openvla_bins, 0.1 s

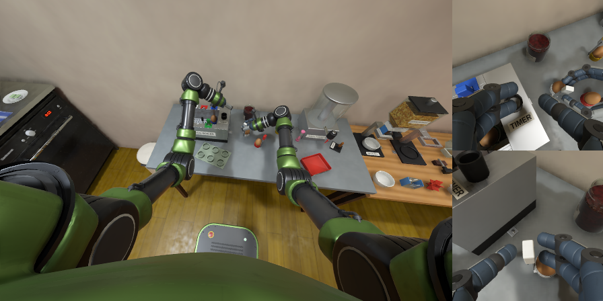R 117 -154 910, -49 -10 87, 74 -57 35, 23, tips 0 -21 145, 12 20 147, -12 20 147. L 1 -241 810, 39 0 92, 79 52 -33, 23, tips 0 21 145, 12 -19 147, -12 -20 147. Base. Camera 808, 0 -53 -85

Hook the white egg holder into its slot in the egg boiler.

128 128 128 128 128 127 45 128 130 128 128 126 128 128 126 128 128 128 128 128 128 128 48 128 128 128 128 128 128 128 128 128 128 128 128
